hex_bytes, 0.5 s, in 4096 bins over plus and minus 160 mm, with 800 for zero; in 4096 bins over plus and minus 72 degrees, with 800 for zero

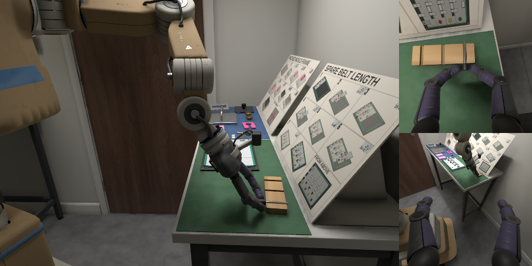R -254 105 191, 60 45 66, 75 -4 -66, 126, tips 0 -74 146, 0 74 147. L 110 327 455, 55 83 -11, -20 0 -98, 19, tips 0 18 146, 0 -18 146. Camera 347, -2 34 94, 100 6 0

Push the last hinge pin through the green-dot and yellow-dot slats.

800800800800800800000800800800800800800800800800800800800FFF8007B7800800856801
